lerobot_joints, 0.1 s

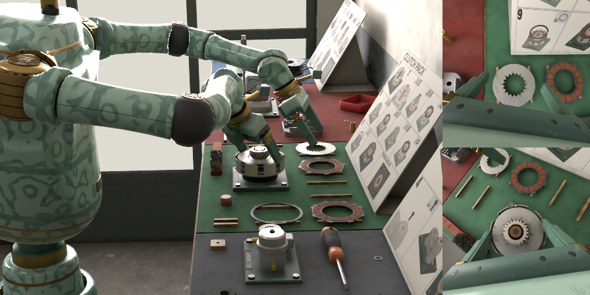R joints 89 12 -92 96 -144 74 25, 520 86 922, 38 38 -84, 71 -70 0, 103. L joints 89 46 -92 78 -123 57 9, 674 293 898, 52 -13 -84, -25 -97 -1, 110. Torso joints 293. Base. Camera 470 -1547 1499, -2 95 -33, 100 1 -3
{"right_j1.pos": 89.0, "right_j2.pos": 11.8, "right_j3.pos": -91.7, "right_j4.pos": 95.9, "right_j5.pos": -143.8, "right_j6.pos": 73.9, "right_j7.pos": 24.8, "right_grip.pos": 94, "left_j1.pos": 89.1, "left_j2.pos": 46.1, "left_j3.pos": -92.2, "left_j4.pos": 77.8, "left_j5.pos": -123.3, "left_j6.pos": 57.1, "left_j7.pos": 8.6, "left_grip.pos": 100, "t1.pos": 292.9, "forward.pos": 0.0, "left.pos": 0.0, "turn_left.pos": 0.0}

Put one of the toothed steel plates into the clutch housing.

{"right_j1.pos": 88.8, "right_j2.pos": 11.8, "right_j3.pos": -91.8, "right_j4.pos": 95.9, "right_j5.pos": -144.0, "right_j6.pos": 73.8, "right_j7.pos": 24.9, "right_grip.pos": 82, "left_j1.pos": 89.1, "left_j2.pos": 46.1, "left_j3.pos": -92.2, "left_j4.pos": 77.8, "left_j5.pos": -123.3, "left_j6.pos": 57.1, "left_j7.pos": 8.6, "left_grip.pos": 100, "t1.pos": 292.9, "forward.pos": 0.0, "left.pos": -0.1, "turn_left.pos": 0.0}
